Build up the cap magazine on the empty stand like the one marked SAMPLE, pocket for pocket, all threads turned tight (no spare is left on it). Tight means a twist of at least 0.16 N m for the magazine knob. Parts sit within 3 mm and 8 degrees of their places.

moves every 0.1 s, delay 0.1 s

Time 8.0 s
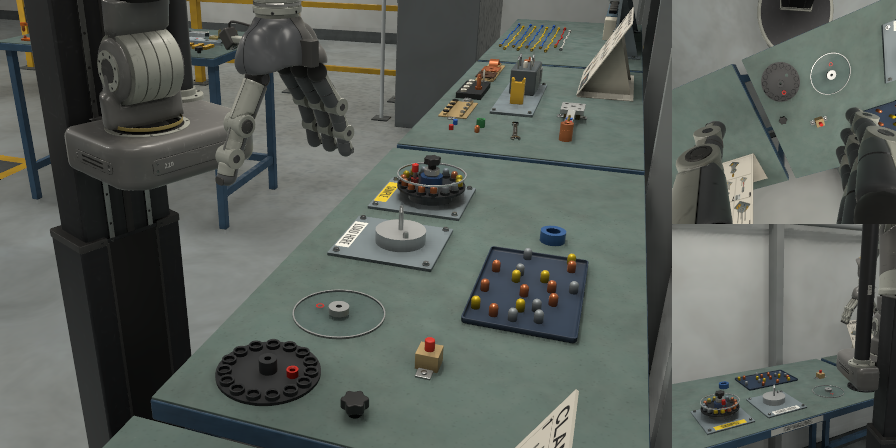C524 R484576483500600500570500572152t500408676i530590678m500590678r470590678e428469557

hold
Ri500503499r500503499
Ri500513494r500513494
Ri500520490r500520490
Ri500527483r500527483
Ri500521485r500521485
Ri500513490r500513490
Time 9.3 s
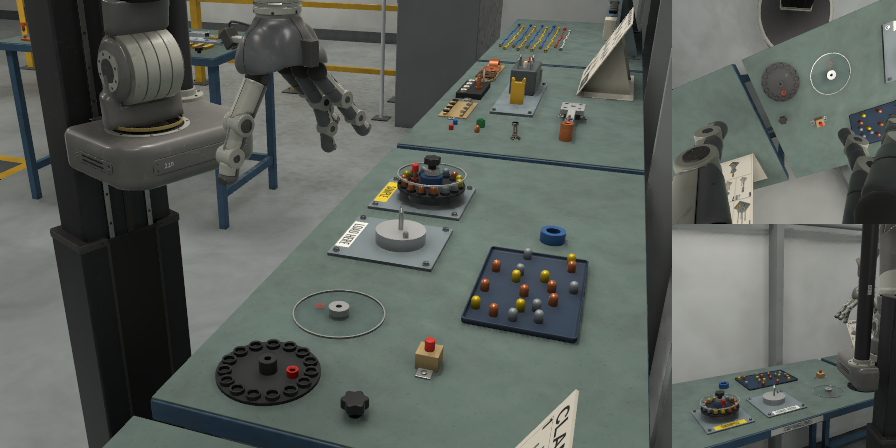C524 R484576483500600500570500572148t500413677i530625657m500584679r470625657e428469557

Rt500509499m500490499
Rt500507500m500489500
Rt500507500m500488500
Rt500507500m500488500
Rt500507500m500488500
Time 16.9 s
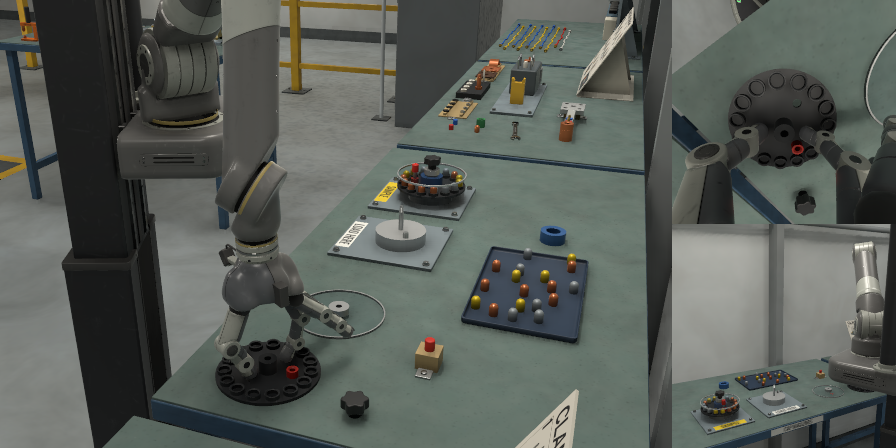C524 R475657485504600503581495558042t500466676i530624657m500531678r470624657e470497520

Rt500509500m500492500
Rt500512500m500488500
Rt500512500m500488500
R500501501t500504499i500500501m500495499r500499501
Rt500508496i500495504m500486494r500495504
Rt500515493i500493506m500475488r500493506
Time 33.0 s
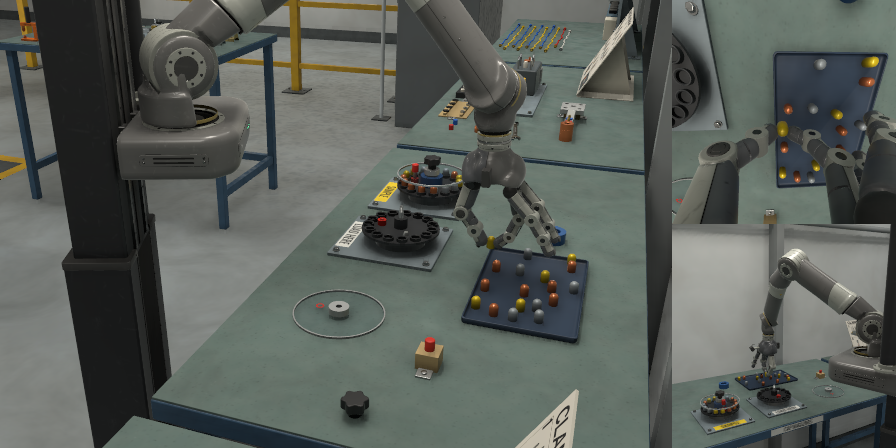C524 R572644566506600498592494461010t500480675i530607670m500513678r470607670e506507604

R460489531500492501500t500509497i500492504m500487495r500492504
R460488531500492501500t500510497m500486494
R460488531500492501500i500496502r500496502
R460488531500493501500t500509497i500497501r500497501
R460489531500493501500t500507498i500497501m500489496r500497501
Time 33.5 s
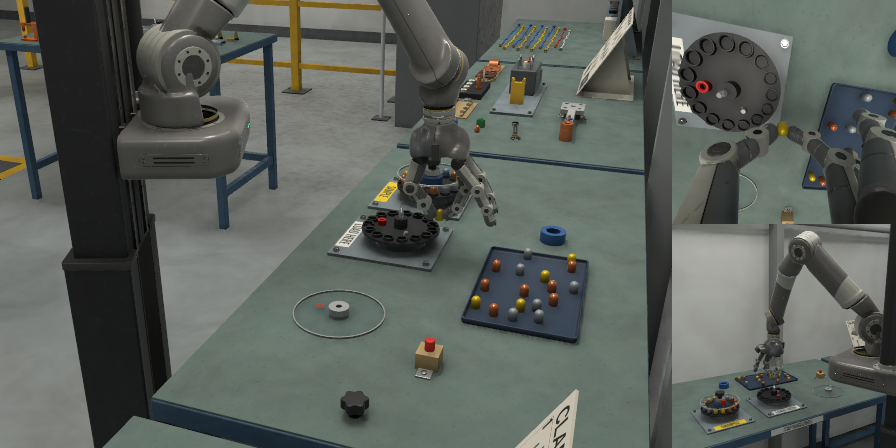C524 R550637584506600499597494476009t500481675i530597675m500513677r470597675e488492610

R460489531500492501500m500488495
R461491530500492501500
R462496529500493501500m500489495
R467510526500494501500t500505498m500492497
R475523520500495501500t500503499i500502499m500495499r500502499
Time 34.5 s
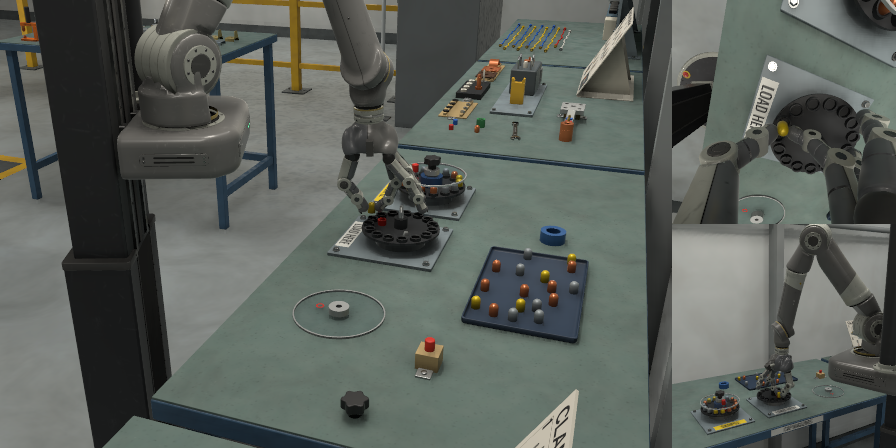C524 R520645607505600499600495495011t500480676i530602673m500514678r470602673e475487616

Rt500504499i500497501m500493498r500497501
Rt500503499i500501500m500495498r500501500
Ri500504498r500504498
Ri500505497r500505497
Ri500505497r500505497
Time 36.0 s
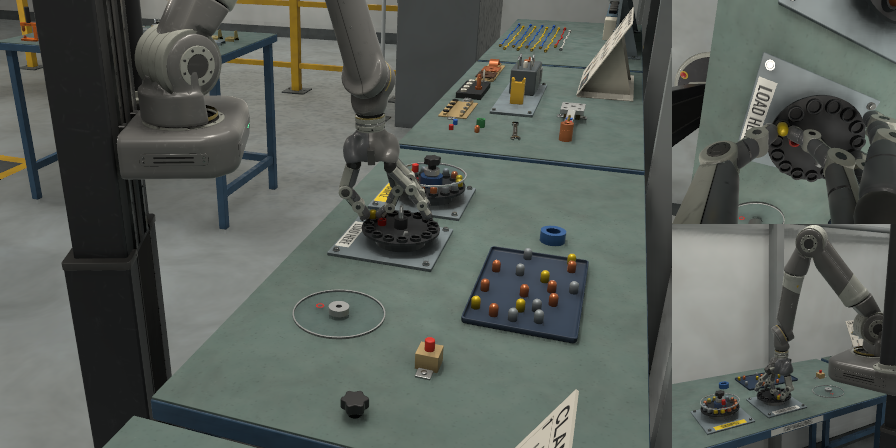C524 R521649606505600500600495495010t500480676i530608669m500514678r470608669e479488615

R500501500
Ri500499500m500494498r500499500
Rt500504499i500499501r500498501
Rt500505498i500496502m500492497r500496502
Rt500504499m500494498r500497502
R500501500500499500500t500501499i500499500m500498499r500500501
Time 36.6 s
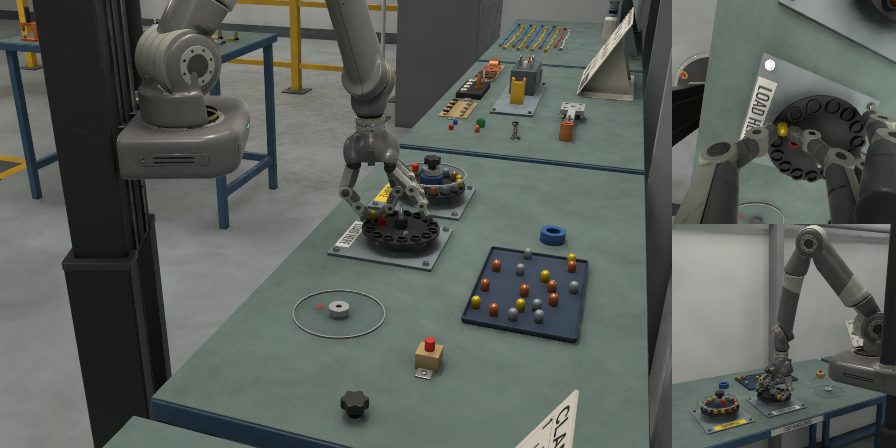C524 R521649606506600500600494495010t500480676i530605671m500513678r470605670e480489615

Rt500499500i500503498m500501500r500502499
Rt500498500m500502500
Rt500497500i500502499m500504500
Rt500495500m500505500r500501499
R500498500t500494500i500509495m500509501r500509494
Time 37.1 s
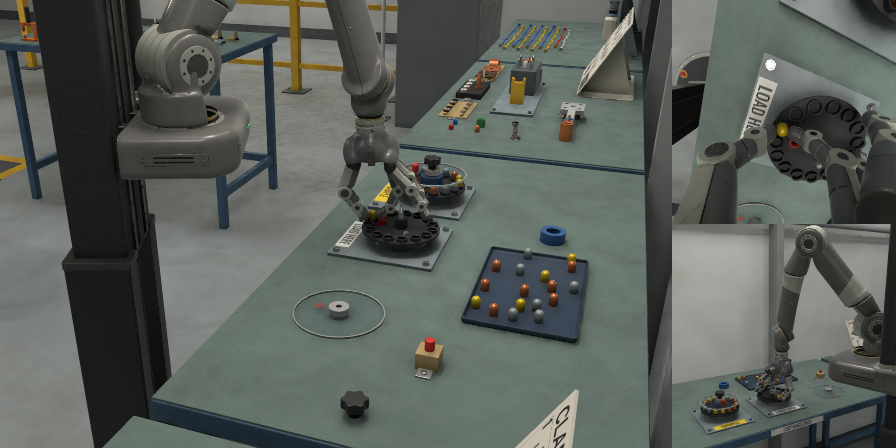C524 R521649607506600500600494496015t500477676i530607669m500516677r470607670e480489615

R500490499t500498500i500511493m500510501r500512492
R501481499500501500500i500512491m500509501r500513491
R505469495i500509493m500502500r500509493
R511462489500501501500i500506495m500498500r500506495
R521470479500502501500i500503497r500504497
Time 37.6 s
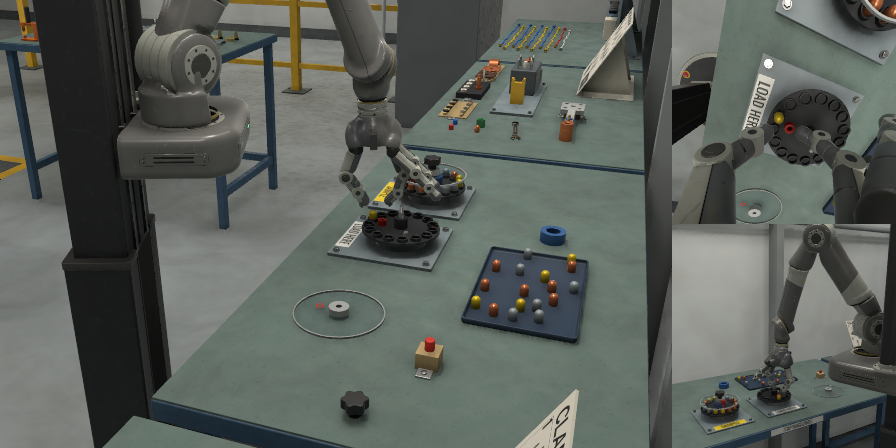C524 R523638605506600500600494495028t500474676i530623659m500526678r470621660e472484614

R531483471499503500500i500501499
R537495466499503500500i500504496
R538503465500503501500i500505496
R537506465500503500500i500504496
R537507465500503499500i500502498e531517495
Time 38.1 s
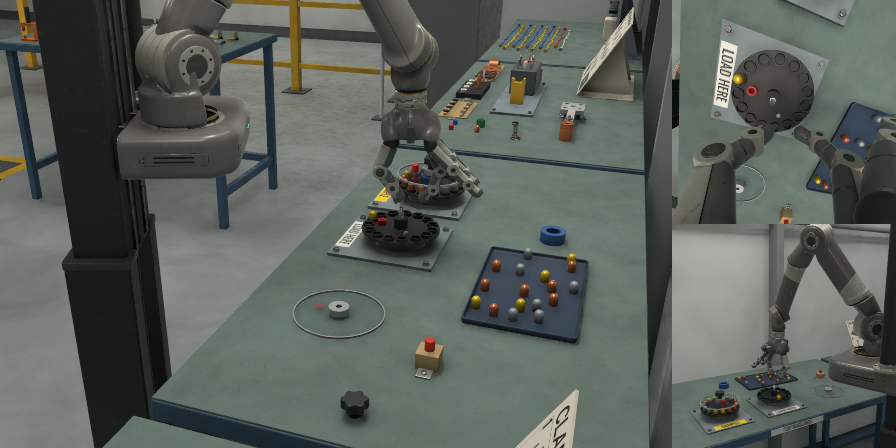C524 R540633588504600500599496490026t500474676i530624658m500523678r470625657e478485609

R536506466500503499500e531519494
R536506466499503500500e530519489
R537507465500503499500e530520486
R537507465500503499500e529521485
R536506466500503499500e528522484
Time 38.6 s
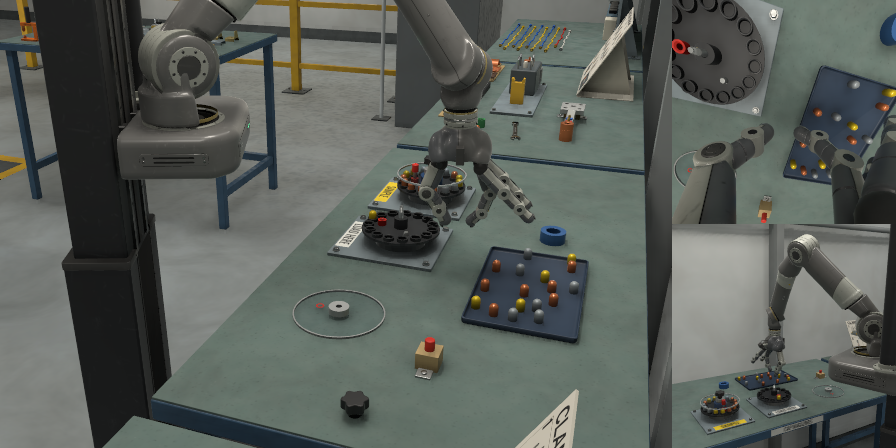C524 R561636568504600499599496484026t500474676i530625657m500523678r470624657e495496604

R536506467500503499500
R536507466500503499500
R536507465500503499500
R537506465500503499500
R536506467500503499500
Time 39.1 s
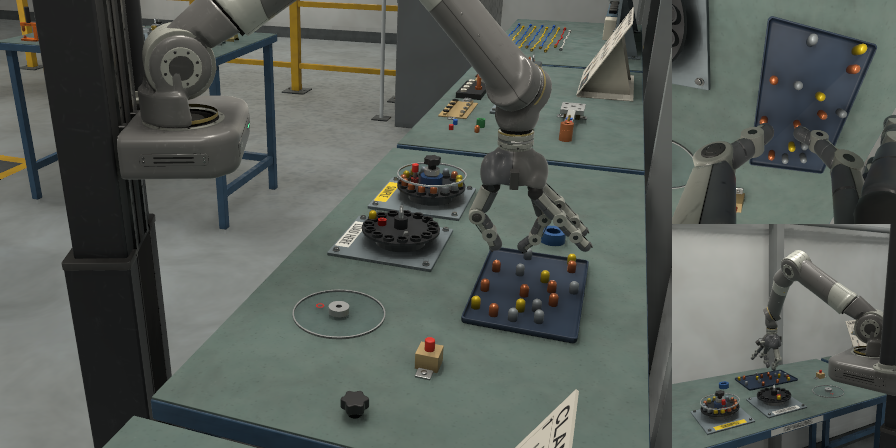C524 R581640549504600499598496478026t500474676i530625657m500523678r470624657e511510594

R533509469
R529512473499502499500
R520516482
R511519491500501498500
R504516496
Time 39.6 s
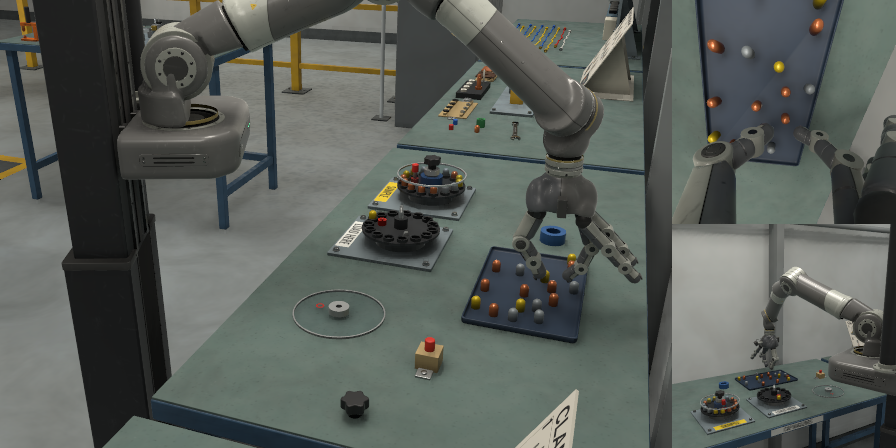C524 R596647535504600499597496475026t500474676i530625657m500523678r470624657e521526582

R501510499
hold
hold
R499500500
hold
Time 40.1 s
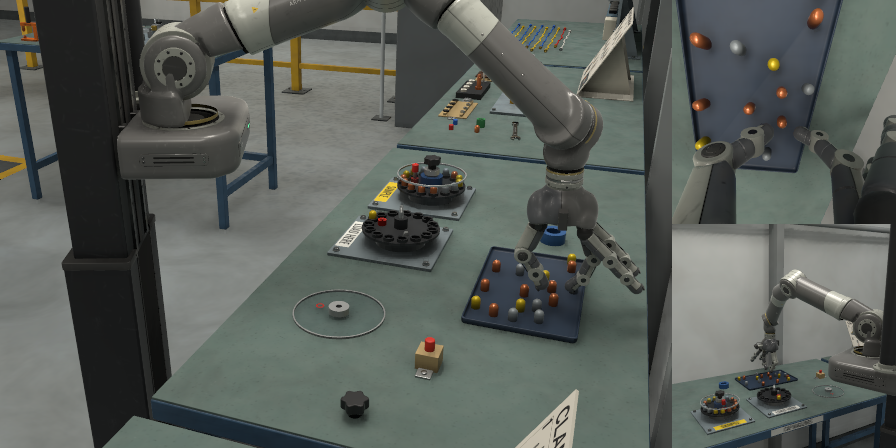C524 R597651534505600499597495474026t500474676i530625657m500523678r470624657e523530581

hold
hold
R499506500
R499512500
R499515500
R500513500
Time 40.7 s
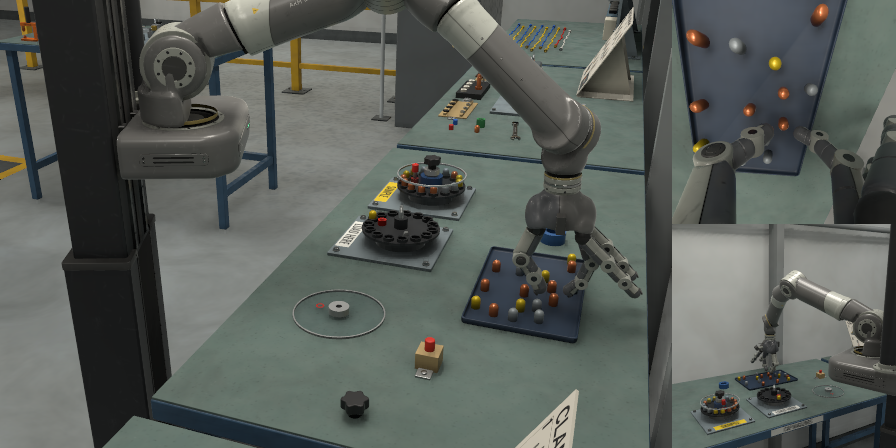C524 R596654534505600499597495474026t500474676i530625657m500523678r470624657e523531580

R500510500e503509502
R500506500
R500503501
hold
hold
R500502500500500500500t500504501m500495500
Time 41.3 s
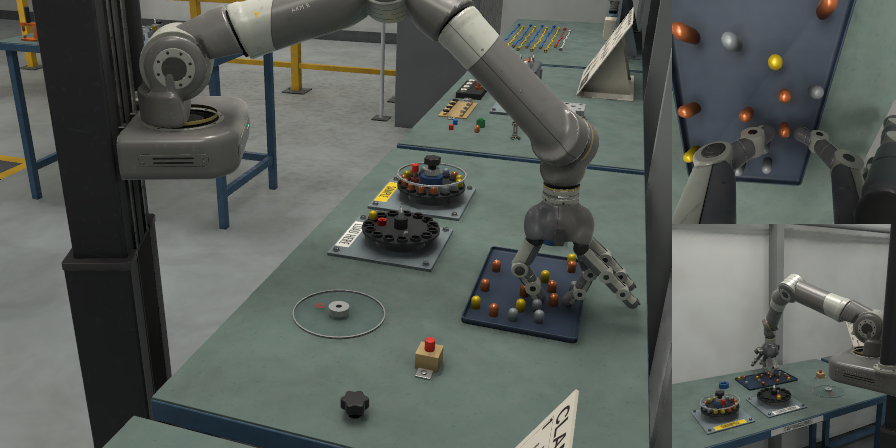C524 R596658534505600499597495474025t500475675i530625657m500523678r470624657e524534581

R500501500
Rt500504500m500495500
R501501500t500506500m500495500
Rt500502499m500498499
Rt500507498i500497502m500491497r500499501
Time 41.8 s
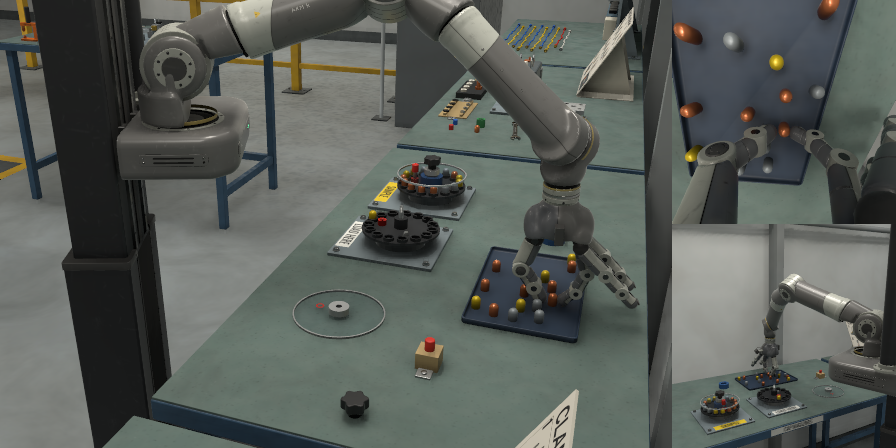C524 R596658534504600499597496474016t500478676i530625657m500517678r470624657e524534581

Rt500513495i500493506m500482492r500495504
R501499500t500519492i500493506m500475488r500491507
R500492500t500517493i500492506m500477489r500492506
R498483502t500515494i500492506m500478490r500492506
R488475510500502500500i500492506m500479490r500492505
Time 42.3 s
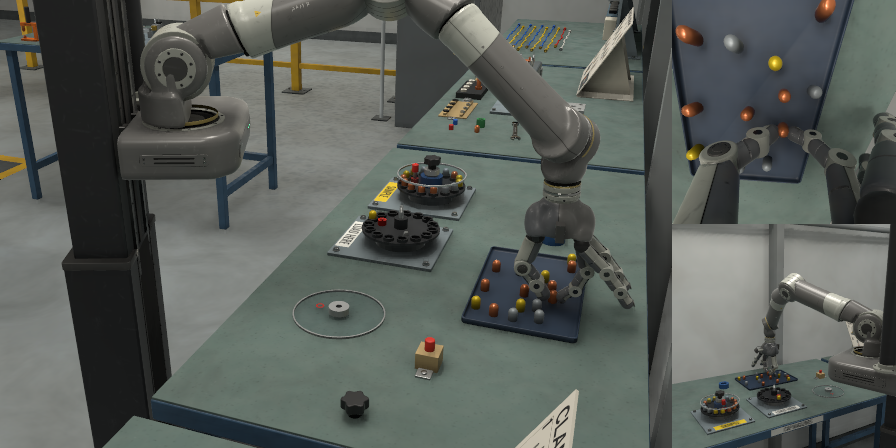C524 R596655534505600499597495474009t500482675i530615664m500514677r470616664e524533581

R477472519500504500500t500514495i500492505m500480491r500492505
R468479527500505500500t500513495i500492505r500492505
R462490532500506501500i500492505r500492505
R460496534500506501500i500492505m500481492r500492505
R460496534500506501500t500512495r500492504
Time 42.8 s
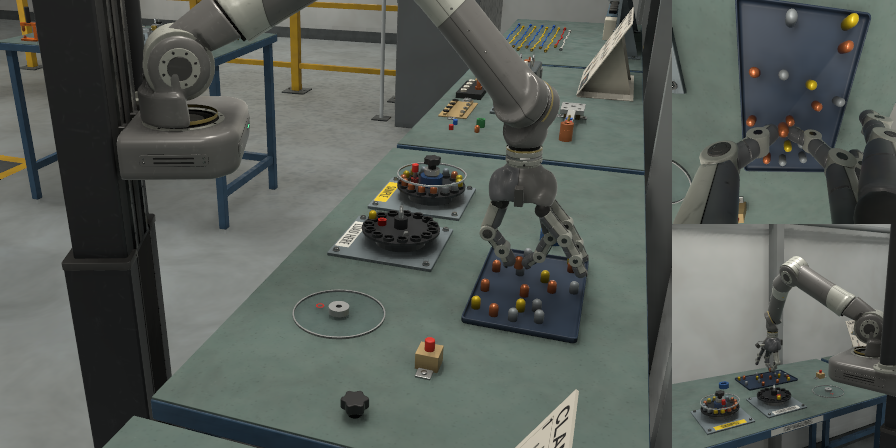C524 R581645547505600498594494466009t500482675i530603672m500514677r470603672e515516591

R459495534500506501500m500482492e477477528
R460495533500506501500i500499500r500496502
R461496534500506501500r500497501
R460496533500506501500i500499500
R460495533500506501500t500511496i500497501
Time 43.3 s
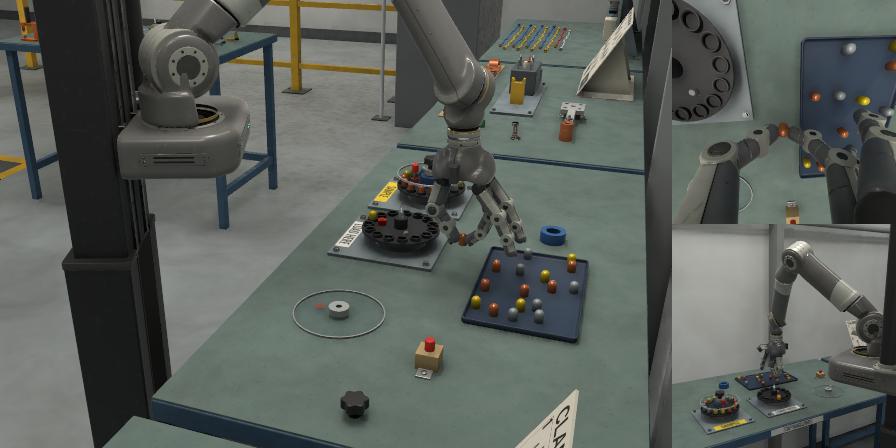C524 R558643567506600498589494455009t500482675i530599675m500514677r470595676e501502605

R460495534500506501500
R460495534500506501500
R460496533500506501500e469487520
R460496533500506501500
R461496533500506501500i500499500m500483493
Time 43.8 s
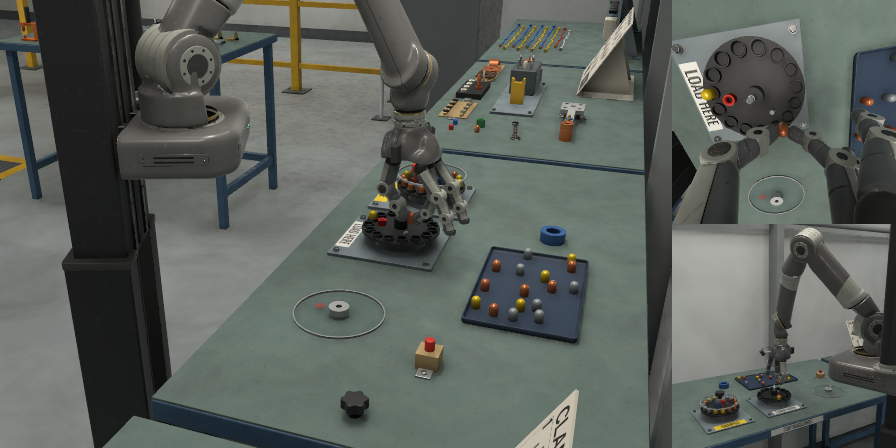C524 R536640585505600497583494445009t500481675i530596676m500514677r470594676e484492616

R463497531500506501500
R467501528500505501500
R476510520500503501500
R487517511501502501500
R495516505
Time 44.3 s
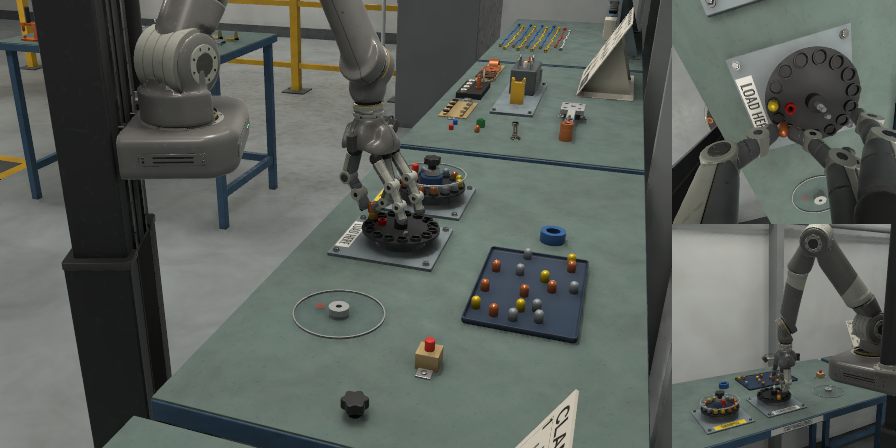C524 R519642600504600496578494437009t500481675i530595676m500514677r470594676e470487623

R498510501
R499504500500500500500
R500501500
hold
hold
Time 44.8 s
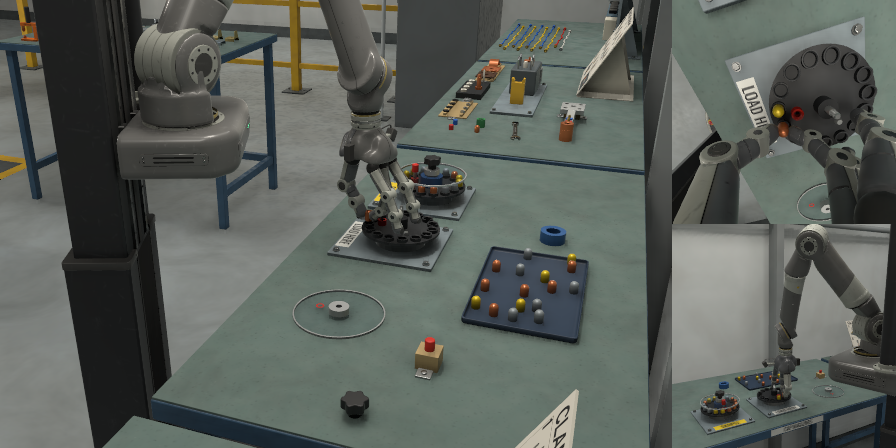C524 R518646601504600497577495437009t500481675i530595676m500514677r470594676e474490624

hold
R500501499
R501503498
R501504499
R500504500
R500504500
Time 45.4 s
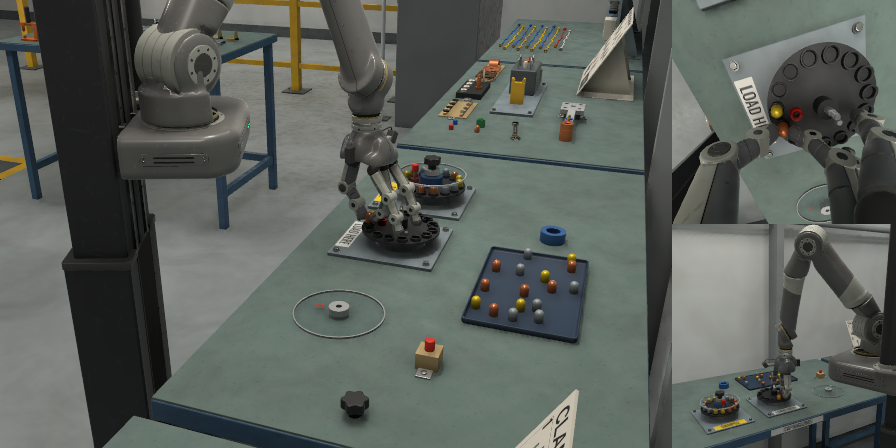C524 R518647600504600497577495437009t500481675i530595676m500514677r470594676e475490623

R500503499
R500502499
R500501500
hold
hold
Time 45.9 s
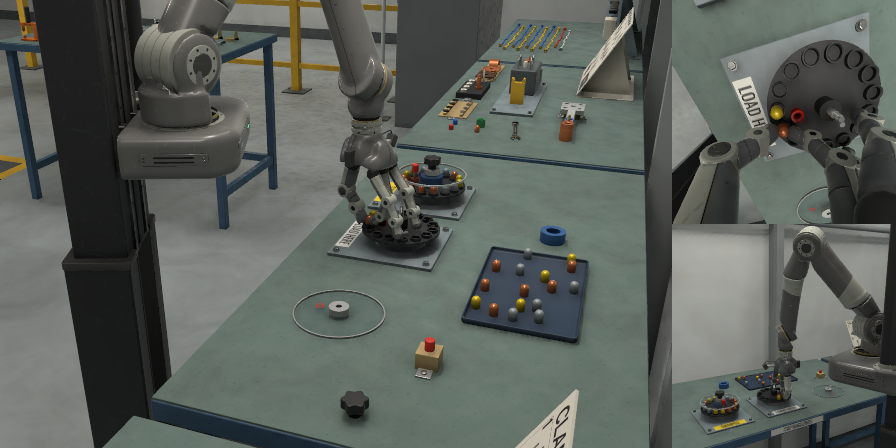C524 R518649600504600497577495437009t500481675i530595676m500514677r470594676e477491623

R500500500500499500500t500508497m500488495
Rt500503499m500496498
Rt500499500m500501500
Rt500498500m500502500
Rt500496500m500502500
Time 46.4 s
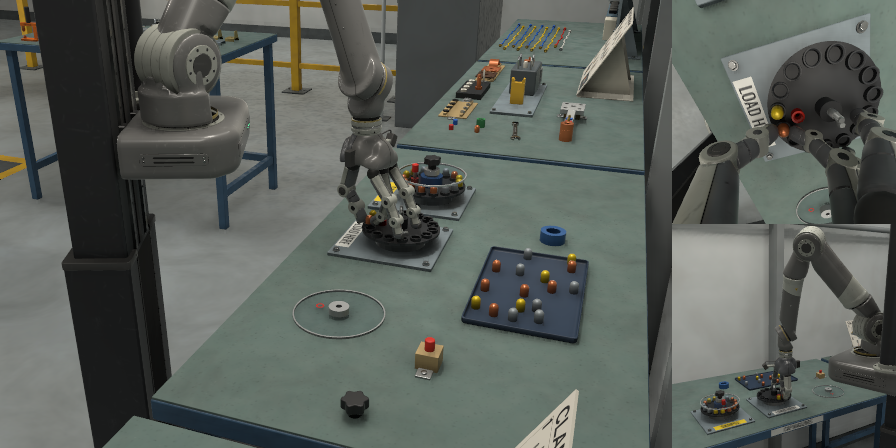C524 R518649600504600497578495437012t500480675i530595676m500516677r470594676e477491623

R500499500t500496500m500503500
R500491499t500491500i500514493m500509500r500514493
R502481498t500494500i500520489r500517491
R509472494500501500500r500517490e479489500
R519469488i500515489m500503501r500516489e484491498
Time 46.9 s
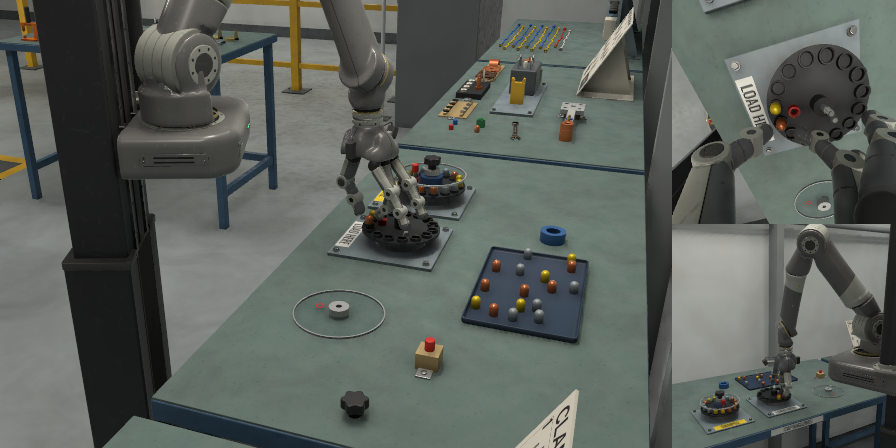C524 R519643600504600497578495437029t500472675i530610668m500524677r470608669e473489622

R531479480500501500500i500512491r500513490e505500496
R540493473500502500500i500509493r500509493
R543502471r500505496
R543505471500502500500i500501499
R542504472500502500500i500502498
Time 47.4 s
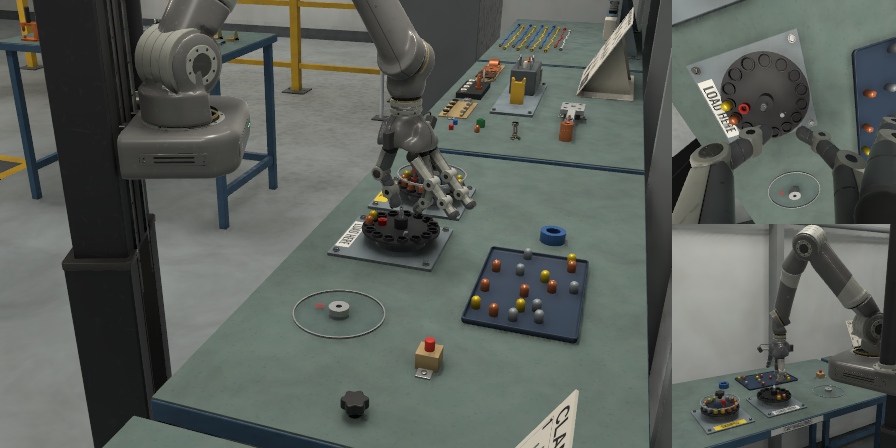C524 R538636587504600497576495435031t500472675i530623659m500527678r470624657e478490620

R542504472500502500500
R542505472500502499500
R542505472500502499500
R542504472500502499500e529524490
R542504472500502499500
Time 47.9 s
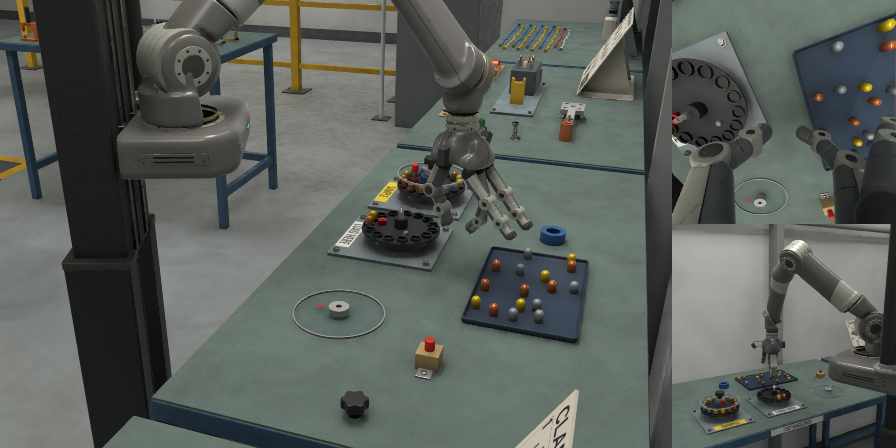C524 R562639571503600497573496432031t500472675i530623659m500527678r470625657e497502614

R543504472
R542504471500502499500
R542504472
R542505473500502499500
R539507475
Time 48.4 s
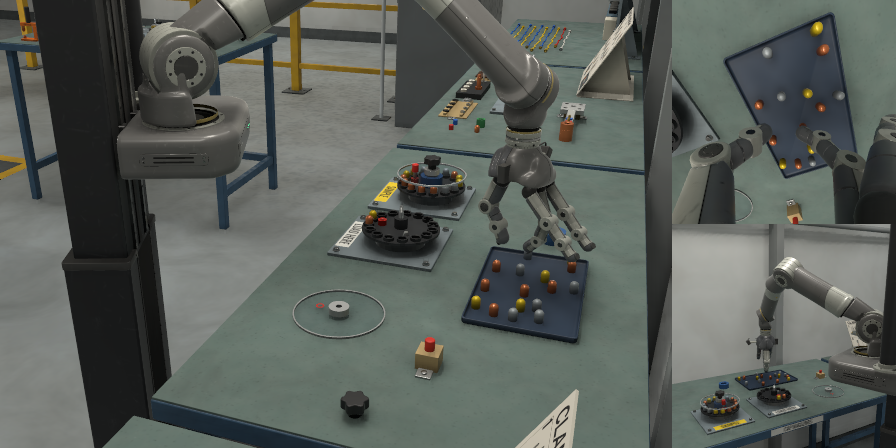C524 R586641555502600497571496430031t500472675i530623659m500527678r470625657e513517604

R533509477499501498500
R523514484499501498500
R512519492
R505516497
R502510500
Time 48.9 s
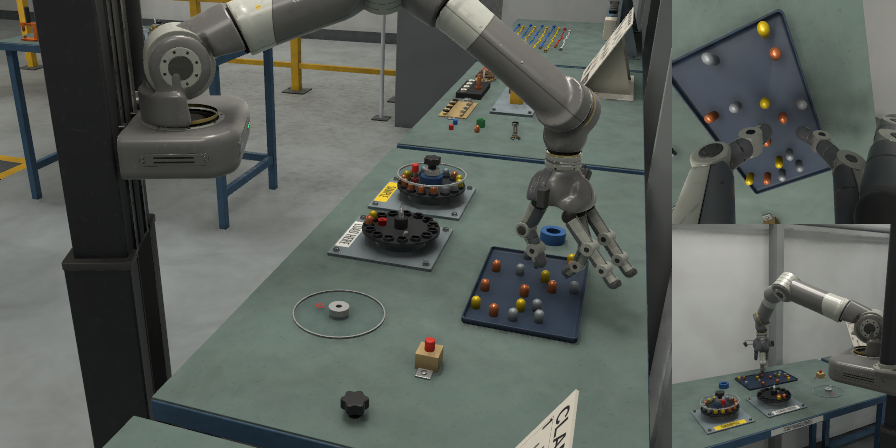C524 R599649546503600496570495428031t500472675i530623659m500527678r470625657e522532594

R500504501
hold
R500500500
hold
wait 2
R500505500t500507501i500502498m500491500
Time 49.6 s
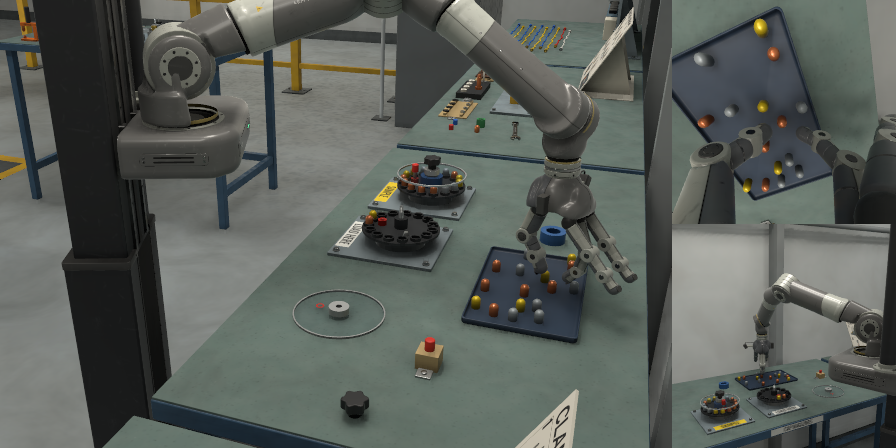C524 R599651546504600496570495428031t500472675i530623659m500527678r470625657e523534594

R500511500t500501500m500496499e503509501
R500515500t500508498i500499500m500486496r500498502e503511502
R500514501t500505500i500502498m500495500r500500499
R500510500
R499506500t500503501m500499502
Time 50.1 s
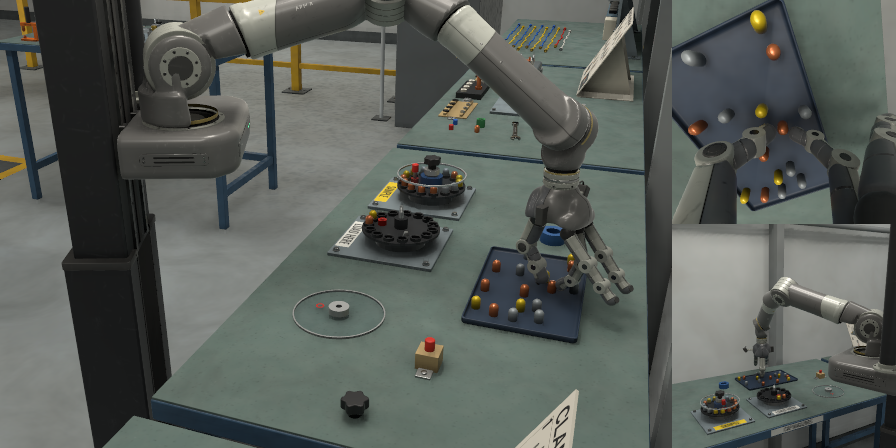C524 R599657546503600496570495428014t500478675i530619662m500516676r470623658e524538594

R500503500t500502500m500496499r500503497
R500502500t500509496i500501499m500485493r500501499
Rt500515493i500497503m500476488r500498502
R500499500t500514494i500493506m500479490r500494504
R500490500t500515495i500492506m500479491r500493505
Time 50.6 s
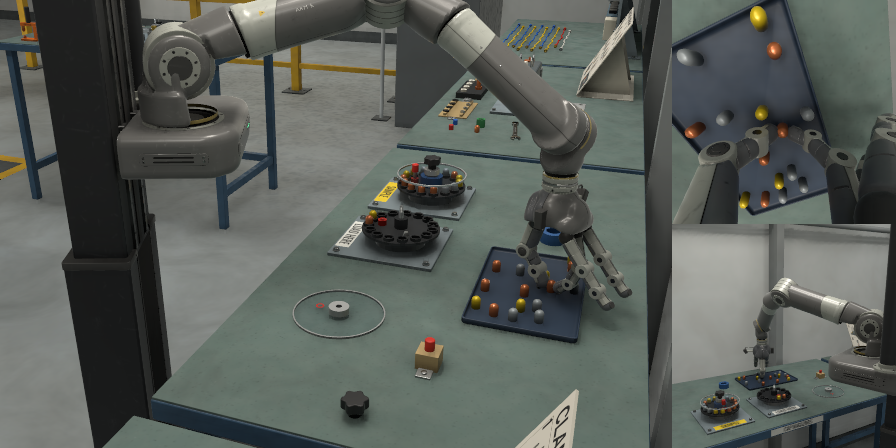C524 R599658546503600496570495428010t500481675i530619662m500514677r470618663e524538594

R498480501500499500500t500512495i500493505m500481492r500493505
R486473508500495500500t500508498i500493504m500488496r500492505
R473472516500490500500t500505498i500494504m500491497r500492505
R462480523500486500500t500506498i500493504m500490496r500493504
R456490526500484501500t500507497i500493504m500488495r500494503
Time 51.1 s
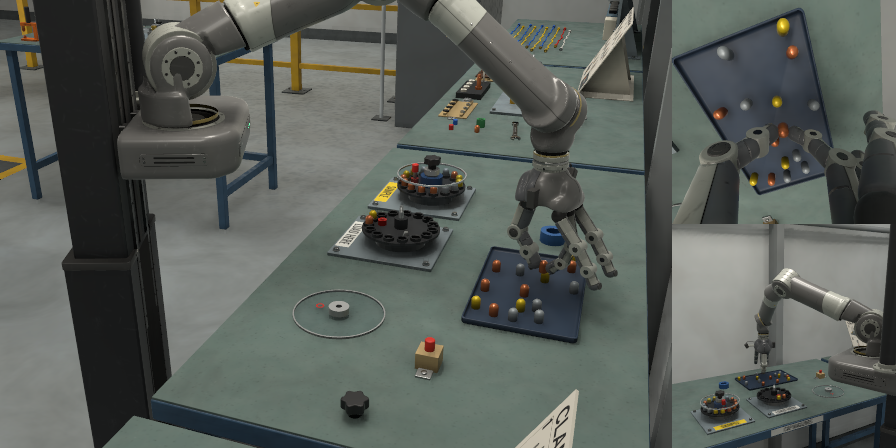C524 R593647550505600496575494434010t500481675i530608670m500515677r470606671e519526597

R454495527500484501500t500508497m500486495r500495503e475466515
R454495527500484501500t500510496i500495502m500485493r500495502e474468512
R453495527500483501500t500511496i500496502m500483493e474469507
R454495527500483501500t500512495i500496502m500482492e473470505
R454496527500483501500i500496502r500497501e473472503
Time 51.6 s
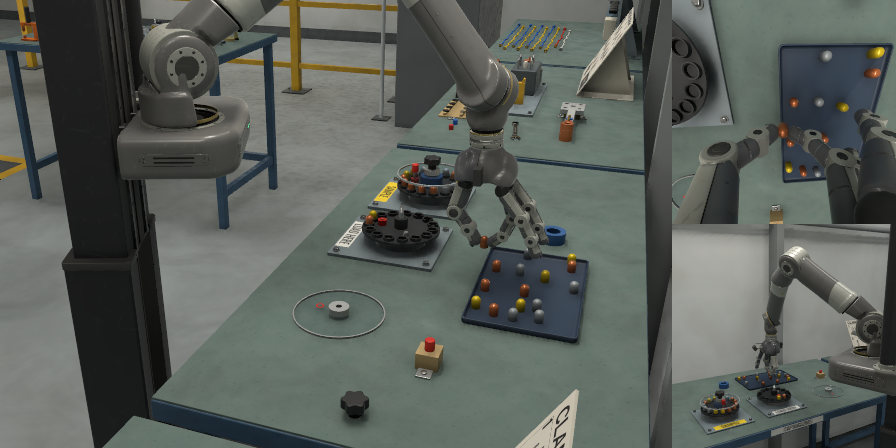C524 R568643564506600498592494461010t500481675i530599674m500514677r470598675e504505604

R454496527500483502500i500497501
R454495527500483502500
R454495527500483501500
R455495526500484501500
R455495526500484501500
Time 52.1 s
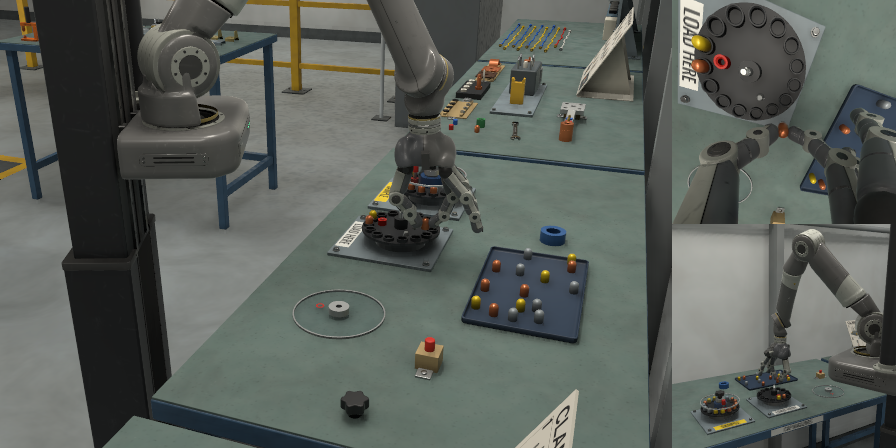C524 R542641580506600499600494493010t500482675i530595676m500514677r470595676e488490604

R457497526500484501500
R461500522500486501500
R472509516501490501500
R484517509501494501500
R494517504
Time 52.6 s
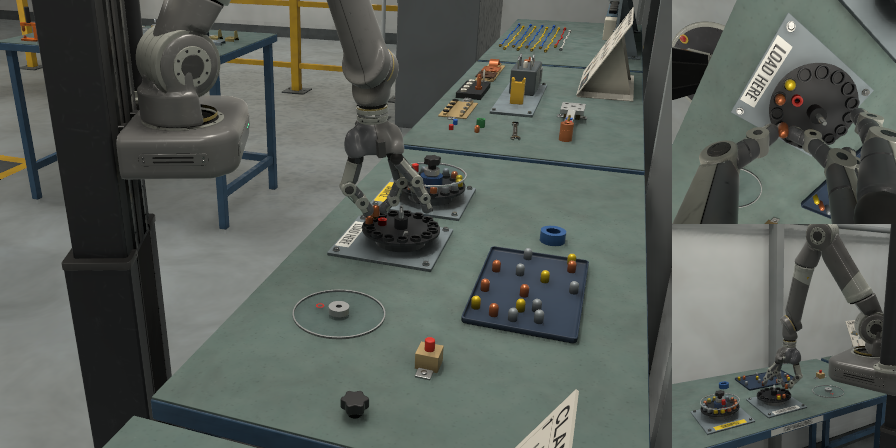C524 R520641593506600501598494521010t500482675i530595676m500514677r470595676e477482602

R498511502
R499505500
R500501499500500500500t500509496i500499500m500486494
Rt500505498m500492497r500499501
Rt500504499m500494498
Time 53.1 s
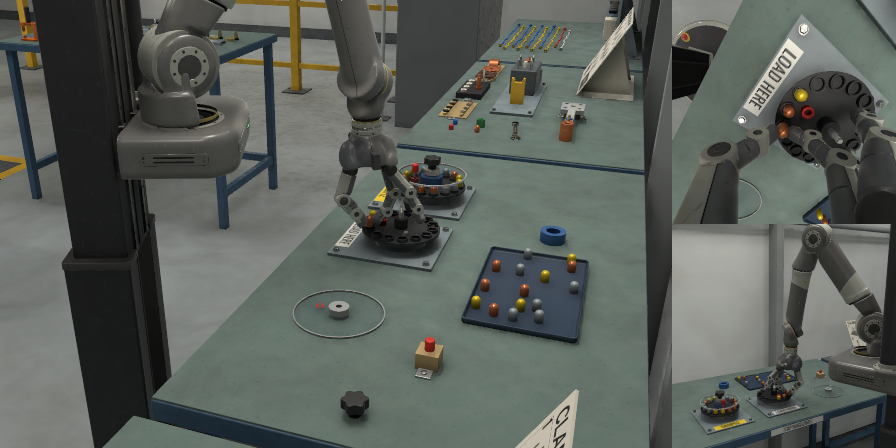C524 R519646594505600501597495523010t500481675i530595676m500514677r470595676e482485601

Rm500493498
Rt500505498
Rt500506498m500492497
hold
hold
R501501500
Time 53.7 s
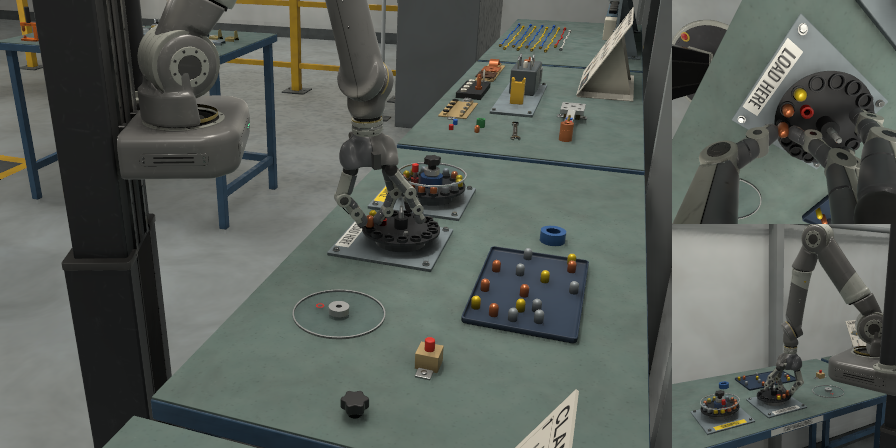C524 R519646594505600501597495523011t500481675i530594676m500515678r470594677e482484601

R501503499
R501504499
R501504499
R500503500
R500503500
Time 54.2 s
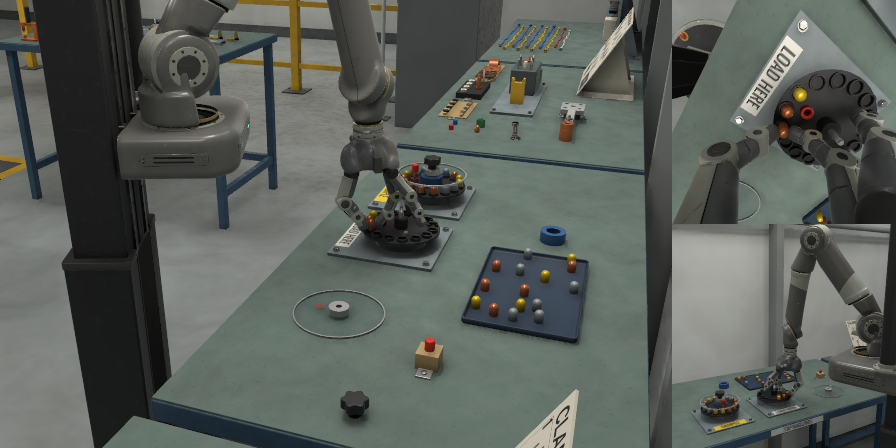C524 R519648594505600501597495523011t500481675i530594676m500515678r470594677e483486601

R500502500t500505499i500501500m500493498r500501499
R500501500
R500501500
Rt500506498m500491497
Rm500490496
Rt500507497
